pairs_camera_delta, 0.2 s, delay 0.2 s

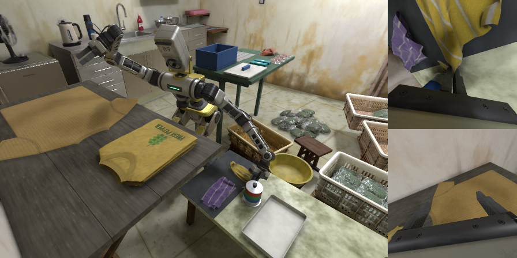R -540 -334 956, -74 66 -12, -54 -47 69, 110. L 353 345 1228, -44 88 20, 89 40 21, 5. Base. Camera 1003, -2 -83 -56

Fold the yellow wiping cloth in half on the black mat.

R: position x=+0 y=+0 z=+0 | L: position x=+27 y=-6 z=-1 rotation rx=-1.4 ry=+0.1 rz=-5.7 grip=-5 | base forward=+0 left=+0 turn_left=+0.0
